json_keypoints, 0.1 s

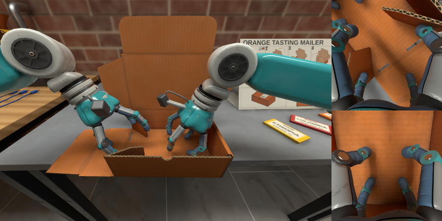R 379 -40 804, 1 34 -94, 70 -68 -24, 64, tips 0 -39 123, 38 0 123, 0 38 123, -38 0 123. L 374 103 832, 0 -48 -88, -100 1 0, 106, tips 0 61 123, 60 0 123, 0 -59 123, -61 0 123. Base. Head 0 33. Camera 165 -1 1045, 84 0 -54, 0 -100 0
{"right": {"points": [378.1, -80.5, 917.1, 350.2, -11.3, 814.3, 408.6, -67.8, 794.4], "thumb": [0.0, -38.7, 123.4], "index": [38.5, 0.0, 123.2], "middle": [0.0, 38.3, 122.9], "ring": [-38.0, 0.0, 122.7]}, "left": {"points": [374.0, 160.2, 937.1, 310.6, 103.4, 831.6, 436.8, 102.0, 832.0], "thumb": [0.0, 60.8, 123.0], "index": [60.4, 0.0, 122.9], "middle": [0.0, -58.8, 123.4], "ring": [-60.8, 0.0, 123.1]}, "base": [0.0, 0.0, 0.000], "head": [0.001, 0.574]}

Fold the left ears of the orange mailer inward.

{"right": {"points": [377.5, -81.4, 908.4, 347.4, -10.1, 806.6, 409.2, -69.9, 785.1], "thumb": [0.0, -38.9, 123.5], "index": [38.0, 0.0, 123.1], "middle": [0.0, 43.3, 123.9], "ring": [-50.0, 0.0, 124.7]}, "left": {"points": [370.4, 219.2, 942.4, 305.0, 152.6, 842.8, 435.3, 151.2, 843.3], "thumb": [0.0, 62.1, 122.7], "index": [60.5, 0.0, 122.8], "middle": [0.0, -61.7, 122.5], "ring": [-60.4, 0.0, 123.1]}, "base": [0.2, 0.0, 0.000], "head": [-0.001, 0.574]}
